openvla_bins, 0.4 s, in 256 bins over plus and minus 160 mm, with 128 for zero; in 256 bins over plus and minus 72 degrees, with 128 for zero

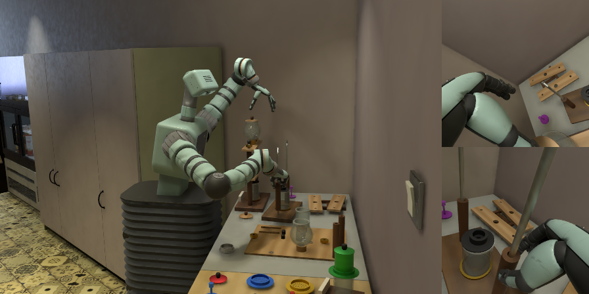R 240 164 1943, -6 75 65, 98 -8 17, 9, tips 13 24 104, 13 53 105, 6 38 53. L 183 -170 2075, -9 98 20, -100 -7 -6, 81, tips 13 10 103, 18 -89 104, 3 -90 105. Base. Camera 697, -3 -98 -20

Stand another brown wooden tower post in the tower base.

129 144 131 128 128 128 0 128 128 128 128 128 128 128 128 128 128 128 128 128 128 128 255 128 128 128 128 128 128 128 128 128 128 128 128
